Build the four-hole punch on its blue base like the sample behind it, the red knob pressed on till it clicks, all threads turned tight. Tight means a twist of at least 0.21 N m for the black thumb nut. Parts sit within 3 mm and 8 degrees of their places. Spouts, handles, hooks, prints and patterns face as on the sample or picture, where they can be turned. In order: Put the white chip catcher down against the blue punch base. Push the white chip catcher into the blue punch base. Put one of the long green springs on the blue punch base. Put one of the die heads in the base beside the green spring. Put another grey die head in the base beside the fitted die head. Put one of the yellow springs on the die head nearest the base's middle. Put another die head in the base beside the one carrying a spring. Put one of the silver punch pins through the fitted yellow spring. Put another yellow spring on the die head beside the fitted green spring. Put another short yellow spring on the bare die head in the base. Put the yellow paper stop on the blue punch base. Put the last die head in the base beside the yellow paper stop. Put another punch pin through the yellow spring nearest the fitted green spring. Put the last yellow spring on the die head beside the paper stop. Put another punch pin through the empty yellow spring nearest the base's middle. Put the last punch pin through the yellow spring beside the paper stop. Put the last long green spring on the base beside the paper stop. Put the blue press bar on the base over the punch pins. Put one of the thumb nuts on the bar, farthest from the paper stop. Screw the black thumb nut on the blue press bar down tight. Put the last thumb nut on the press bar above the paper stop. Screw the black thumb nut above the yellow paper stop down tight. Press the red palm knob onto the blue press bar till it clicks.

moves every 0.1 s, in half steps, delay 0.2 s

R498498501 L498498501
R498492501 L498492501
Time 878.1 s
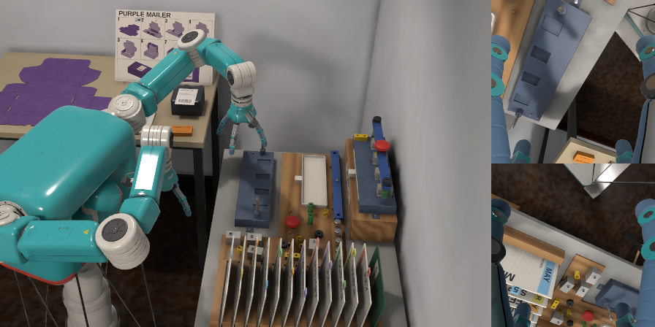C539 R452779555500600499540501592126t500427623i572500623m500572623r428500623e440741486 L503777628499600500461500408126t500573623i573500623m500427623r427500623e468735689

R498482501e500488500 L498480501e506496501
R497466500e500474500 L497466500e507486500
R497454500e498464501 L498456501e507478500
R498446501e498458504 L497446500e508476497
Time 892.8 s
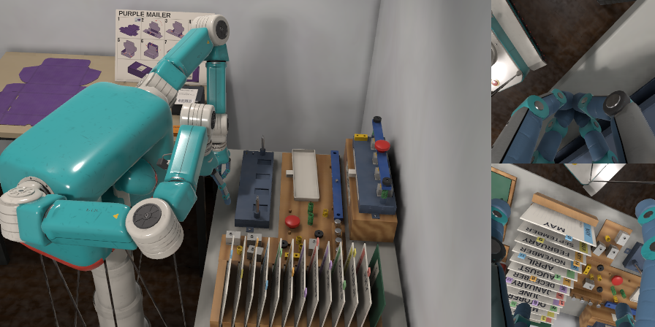C539 R479752537499600499546501589126t500427623i572500623m500572623r428500623e460716470 L481837656500600500513500599000t500506620i506500623m500495622r494500623e477720692

L461496504m500503498e460508517
L470498503500502500500i496500497e466506515
Lt500499499r505500497e480508507
L496498501
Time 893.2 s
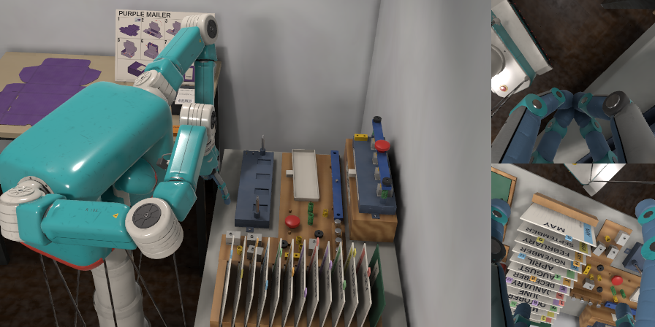C539 R478752537500600499546501589126t500427623i572500623m500572623r428500623e460716470 L473837657500600500516500599000t500507622i508500623m500494623r492500624e469722695

hold
hold
R498496501 L498496501e492502503
R498486501e500490500 L498486501e480496507
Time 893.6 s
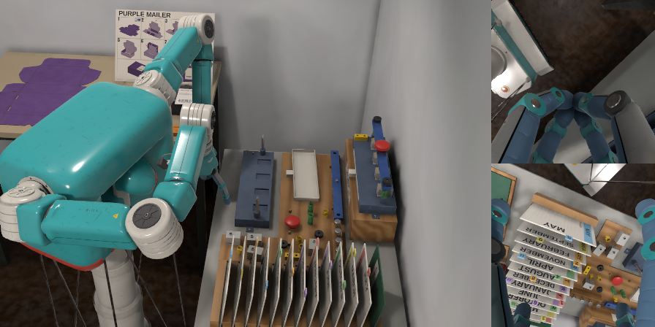C539 R479752537500600499546501589126t500427623i572500623m500572623r428500623e460716470 L473837657500600500516500599001t500508621i508500623m500494623r492500624e468722696

R498472501e500476500 L500472500e482482506
R497458500e500464500 L498458501e500462500
R499446498e498454501 L500446500e540436483
R500446500e498452501 L500444500t500498500r505500497e540438483
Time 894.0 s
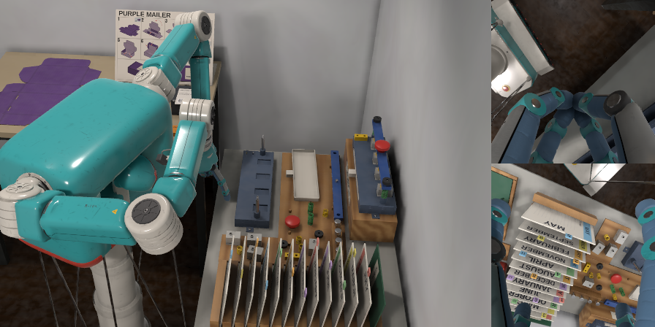C539 R478746537500600499546501589126t500427623i572500623m500572623r428500623e460711470 L472831657500600500516500599001t500508621i508500623m500494623r492500624e466717696

R500452500e500456500 L500450500e514452495
R498454501e500458500 L498454501e500458500
R497456502e500458500 L497456502e498460501
R498456501e500458500 L498454501e498458501
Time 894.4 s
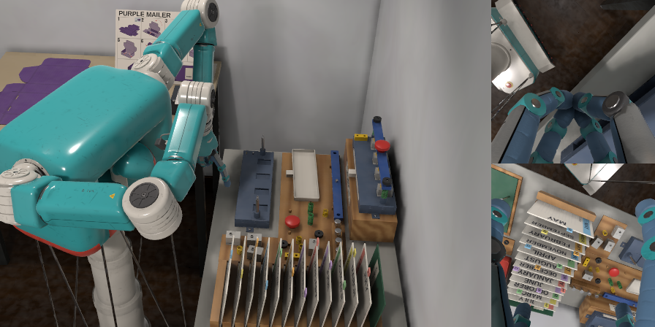C539 R478735537500600499546501589126t500427623i572500623m500572623r428500623e460701471 L473820657500600500516500599000t500507622i508500623m500494623r492500624e471705694

R500454500e500456500 L501452502e500456500
R500458500e500458500 L500456500t500498499e485464506
R498470501e500468497 L498468501e450490523
R498484501
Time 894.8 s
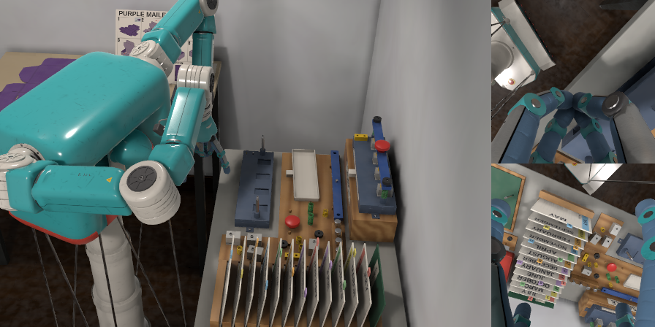C539 R479726537499600499546501589126t500427623i572500623m500572623r428500623e460691471 L473811657500600500516500599000t500507622i508500623m500494623r492500624e470695695

hold
Lr505500497
hold
hold
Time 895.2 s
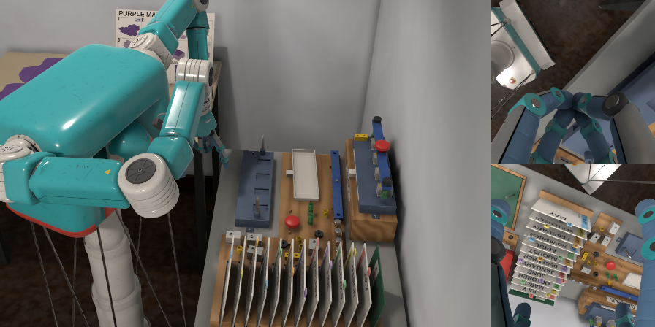C539 R479725537499600499546501589126t500427623i572500623m500572623r428500623e460689471 L472809657500600500516500599000t500507622i508500623m500494623r492500623e465696697

R496496501
hold
hold
L499498498500502503500
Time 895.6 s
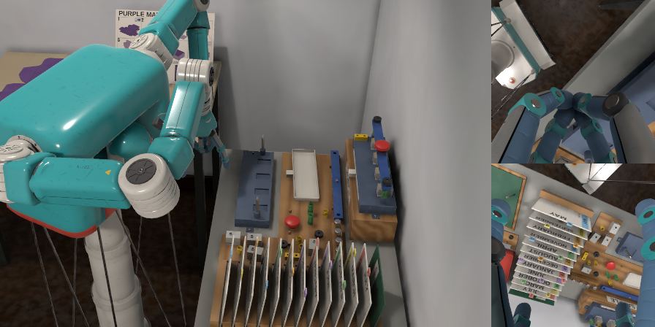C539 R478724537500600499546501589126t500427623i572500623m500572623r428500623e460689470 L472809657500600500516500599000t500507622i508500623m500494623r492500623e465696697

L496500495496502505500e500504500
L498500494495502506500m500503498e498504501
L497500492494502505500
L496502491492502506500
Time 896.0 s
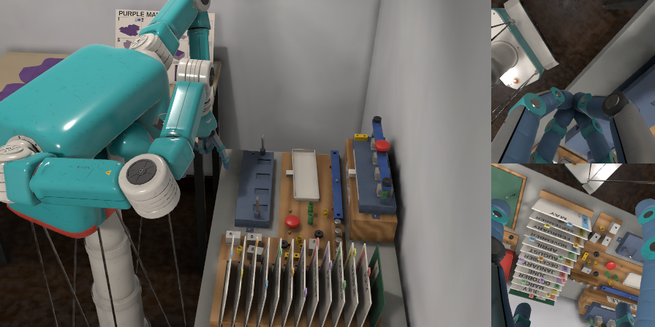C539 R478724537500600499546501589126t500427623i572500623m500572623r428500623e460689470 L472810656497600498517503598000t500507622i508500623m500494622r492500623e465696697

L497502490490504507500t500498499e504502499
L500500487490504507500e500506500
L501500484488502507500e502508499
L504500482485504506500e506506498
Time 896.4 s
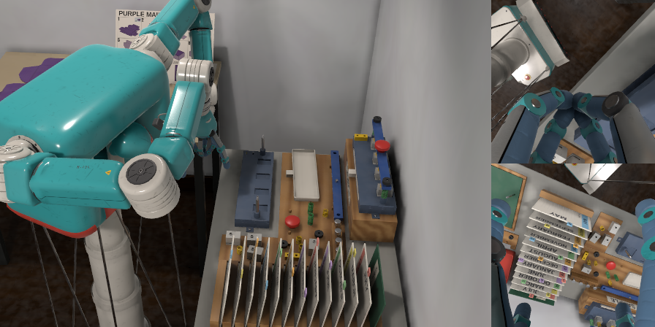C539 R478724537499600499546501589126t500427623i572500623m500572623r428500623e460689470 L472810653492599491519510598000t500507622i508500623m500493622r492500623e466697697

L509500478485504506500e509506498
L514500475484502505500m500504498e509508498
L518498474481502502500e506510498
L522496473479500498500e504506499
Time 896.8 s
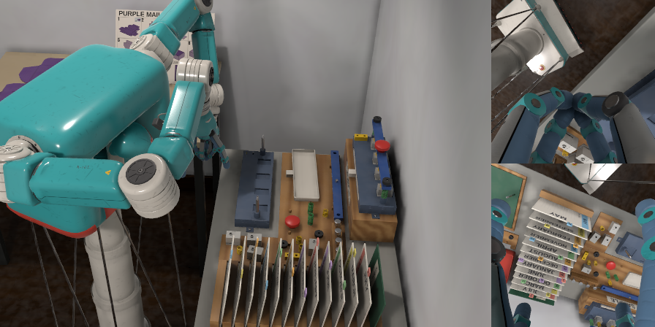C539 R478724537500600499546501589126t500427623i572500623m500572623r428500623e460689470 L473811648487597480521522595000t500507622i508500623m500493622r492500623e468698696

L530496473478498497500
L538494471478498494500
L547492472480498490500
L554492475480496487500e510508497
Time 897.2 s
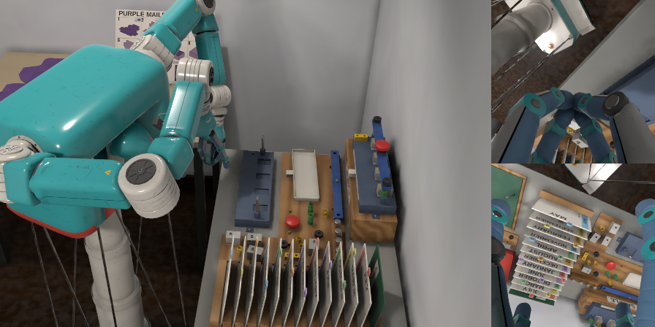C539 R478724537500600499546501589126t500427623i572500623m500572623r428500623e460689470 L480810642490593464521537590000t500507622i508500623m500493622r492500623e470699696

L562490476481494482500e512508496
L570488483483492478500e509510496
L576488488485490476500e510506497
L584488495491488474500e512508496
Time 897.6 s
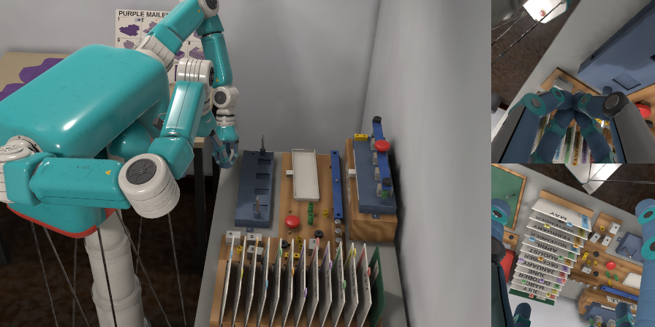C539 R478724537500600499546501589126t500427623i572500623m500572623r428500623e460689470 L495809636503587451523547585000t500507622i508500623m500493622r492500623e472701695

L590488503494486472500e512506496
L590488510498486471500
L593486521503484470500
L592486529507482472500e512504496
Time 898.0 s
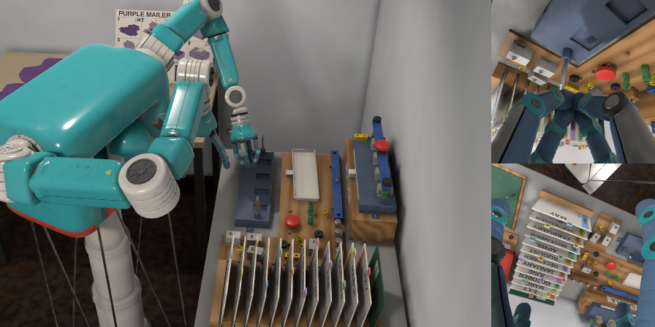C539 R478724537500600499546501589126t500427623i572500623m500572623r428500623e460689470 L515807636526582449524546586000t500507622i508500623m500493622r492500623e475702694

L588486537512482473500e515502494
L585486546518480477500e515502494
L577488552520480480500e509506496
L570490557522480483500e509508496
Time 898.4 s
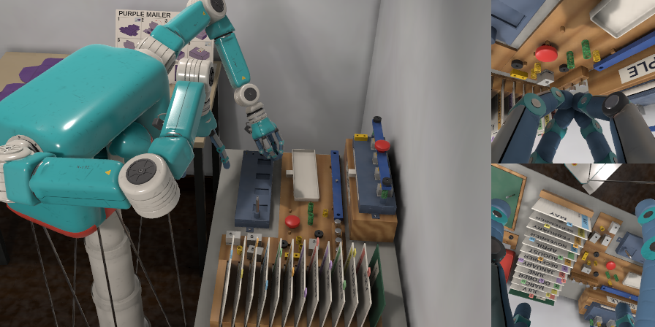C539 R478724537499600499546501589126t500427623i572500623m500572623r428500623e460689470 L535804645548578461520534592000t500507622i508500623m500493622r492500623e478703693

L561492562524480489500e515502494
L552492563528480494500e517500492
L541494562527482500500e509506496
L530496560525482504500e509504496
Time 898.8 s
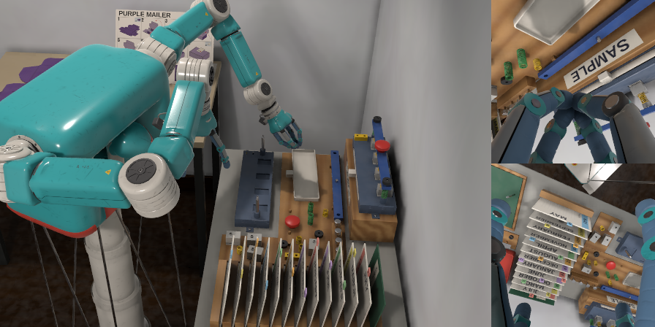C539 R478724537500600500546501589126t500427623i572500623m500572623r428500623e460689470 L550803659560579484508514599000t500507622i508500623m500493622r492500623e480704692

L523494558526484508500e512498493
L515498554522486513500e512498493
L506500548519488518500e511498494
L500496537517490520500e509498496
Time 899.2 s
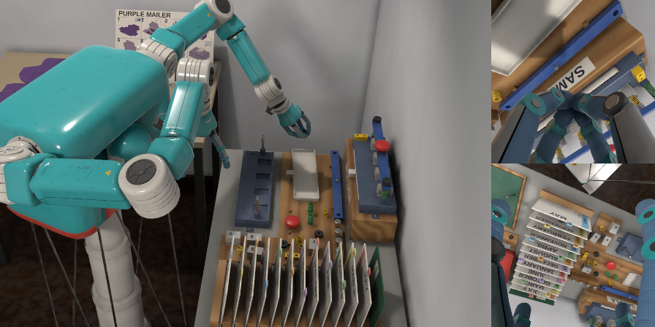C539 R478725537499600499546501589126t500427623i572500623m500572623r428500623e460690471 L555803672555583506495495600000t500507622i508500623m500493622r492500623e483704690

L493500530514492522500e511502494
L489500526508494524500e511502494
L488498517505496524500
L486496508502498523500
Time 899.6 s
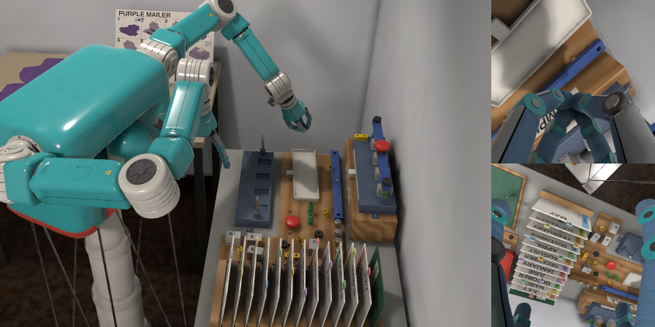C539 R478724537500600499546501589126t500427623i572500623m500572623r428500623e460689470 L554803680540590518491484598000t500507622i508500623m500493622r492500623e485704689

L484496502499500526500
L483494498496500525500
L485494494494502522500
L484494489492504519500
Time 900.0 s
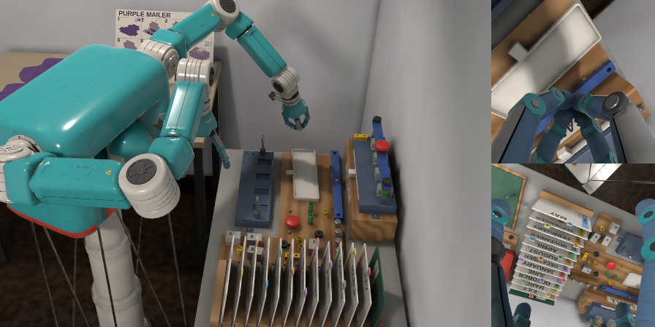C539 R478724537500600499546501589126t500427623i572500623m500572623r428500623e460689470 L551803680522596518493483598000t500507622i508500623m500493622r492500623e487704688

L486492488490504517500e506494495
L488490487490504517500e506494495
L491490484489504516500e505498496
L491492484490504513500e503498498
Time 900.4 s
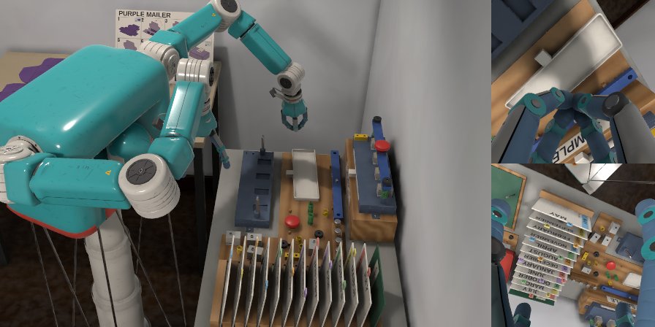C539 R478724537499600499546501589126t500427623i572500623m500572623r428500623e460689471 L548801677509599511499489599000t500507622i508500623m500493622r492500623e489703687

L492492486490504510500e503498498
L494492489490504507500e503498498
L494494489492504506500
L496492491495502504500
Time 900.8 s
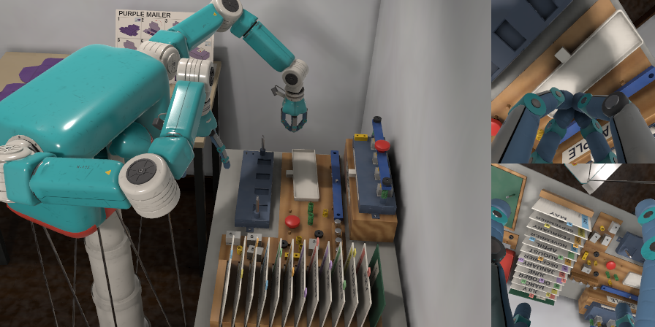C539 R478724537499600499546501589126t500427623i572500623m500572623r428500623e460689470 L546800674501600503502497600000t500507622i508500623m500493622r492500623e490703687

L498494494497502502500
hold
hold
hold
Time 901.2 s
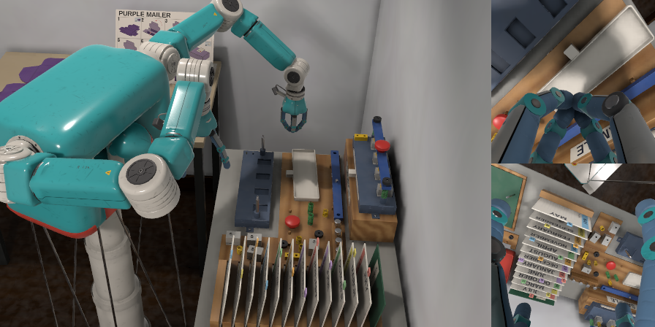C539 R478724537500600499546501589126t500427623i572500623m500572623r428500623e460689471 L546800672499600500504500600000t500507622i508500623m500493622r492500623e490703686

R493498490500504500500e496492491 L498492501i496500498m500503499r504500498
R486498478500510500500e487482472 Lt500505501i503500499m500495500r496500500
R476498458500516500500e477480452 L497508500t500514501i513500500m500484501r485500501
R466498441500524500500e469490436 L497528500t500517501i517500500m500479501r480500500
R460496427500530500500e462498426 L497538500t500513501
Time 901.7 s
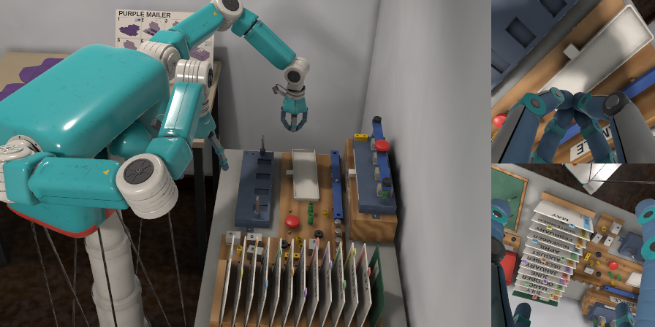C539 R477724534499600499551501586126t500427623i572500623m500572623r428500623e457686465 L546799673499600500504500600005t500510622i510500622m500491622r490500623e490703687

R457496422500532500500e454500422 L500540500t500507500m500491500r491500500
R456498421500532500500 L500540500
R456498421500532500500e438490427 L498540501
R456498421498532501500e425476426 L498540501m500501500r501500500
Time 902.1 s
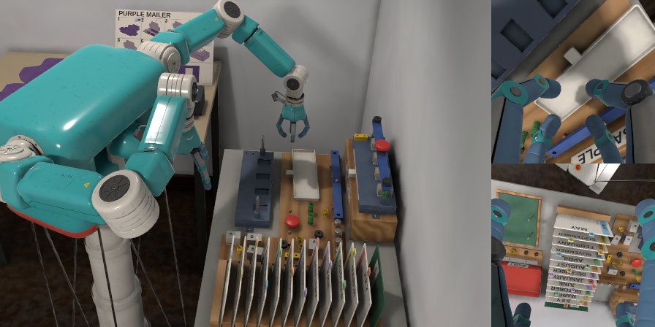C539 R468724518500600500569500573126t500427623i572500623m500572623r428500623e447686448 L546808672499600500504500600039t500525623i525500623m500473623r473500624e491711686

R456498421498530501500e421484432 L497540500m500501500
R456498421500532500500e416496435 L498540501
R456498421500532500500e410498440 L500538500
R456498421501532502500 L500540500
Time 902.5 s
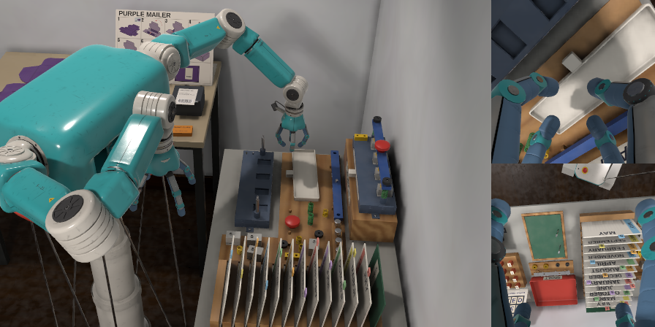C539 R458724500500600500584500554126t500427623i572500623m500572623r428500623e430683432 L545818673499600500504500600039t500526623i526500623m500474623r473500624e492718685

R457496422500530500500 L498540501r501500499
R458496427498530501500 L497534500
R464498435498526501500 L497524500r501500500
R474498452500518500500 L498512501500498500500
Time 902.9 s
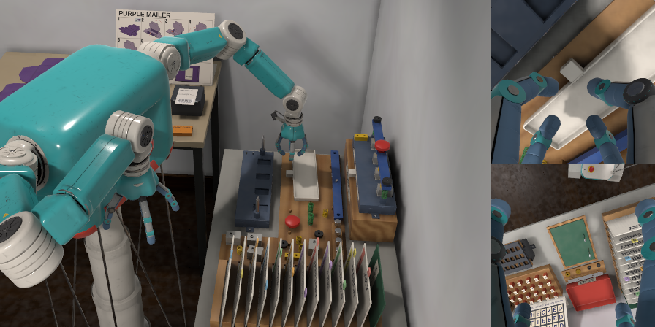C539 R448724482500600500595500532126t500427623i572500623m500572623r428500623e408683422 L545827672499600500504500600039t500526623i526500623m500474623r474500623e492726682

R484498472500512500500
R492498489 L501498502500500500500
hold
hold
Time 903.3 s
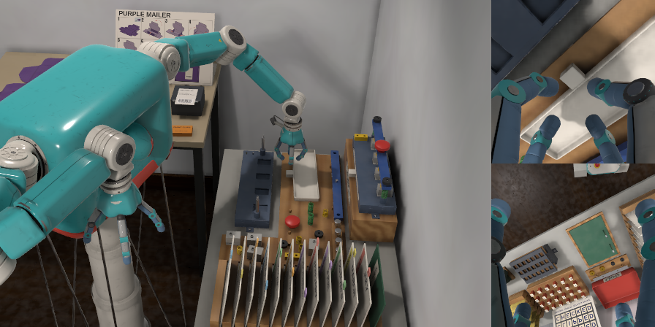C539 R443724473500600500598500519126t500427623i572500623m500572623r428500623e397684419 L545829672499600500503500600039t500526623i526500623m500474623r474500623e492728682

hold
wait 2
R500496500
hold
R498496501
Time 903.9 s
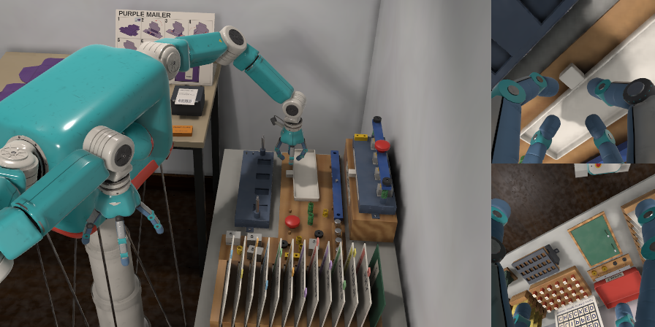C539 R443724473499600500598501519126t500427623i572500623m500572623r428500623e397684419 L545829672499600500503500600039t500526623i526500623m500474623r474500623e492728682

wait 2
L499508498
L499520498
L499538498
L499550498
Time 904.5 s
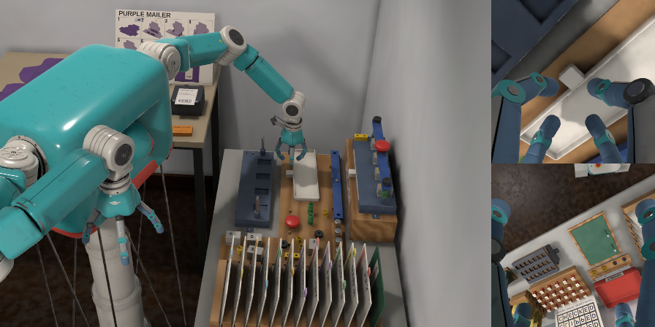C539 R443724473499600500598501519126t500427623i572500623m500572623r428500623e397684419 L545831672499600500503500600039t500526623i526500623m500474623r474500623e493730681

L499552498499500498500
L500544500t500496500i496500500m500504500r505500500
L500532500m500505500
L499518498t500496500i495500500r505500500
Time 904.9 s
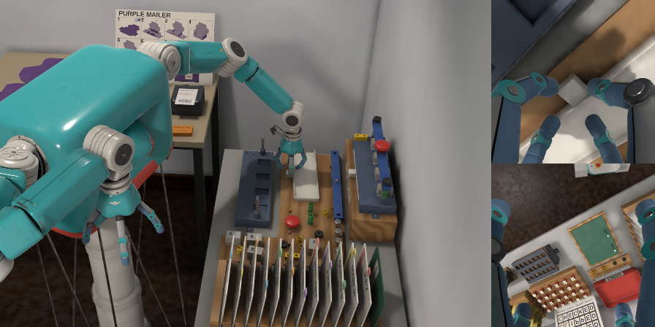C539 R443724473499600500598501519126t500427623i572500623m500572623r428500623e397684419 L545842672499600500503500600038t500526623i526500623m500474623r475500623e493740676

L498508501t500496500i495500500m500505500r506500500
Lt500496500i495500500m500505500r505500500
Lt500496500i495500500m500505500r505500500
Lt500496500i500500499m500505500r501500500
